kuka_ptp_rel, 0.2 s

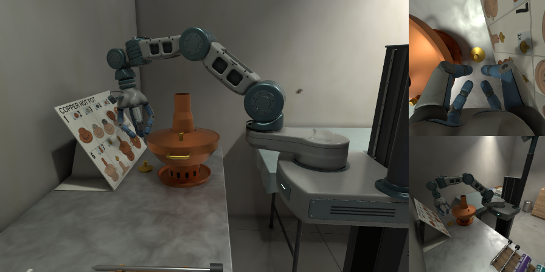R joints 21 -6 45 60 -2 87 48, 643 -170 963, -20 6 -98, 46 -87 -15, 32, tips 0 -26 158, 25 0 157, 0 25 157, -25 0 157. Torso joints 590. Base. Camera 328 739 1223, 8 -96 -28, -100 -9 0

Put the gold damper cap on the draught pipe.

PTP_REL {A1 -3.48, A2 3.85, A3 7.07, A4 -6.56, A5 -2.33, A6 4.48, A7 1.00}
GRIP(32.5)
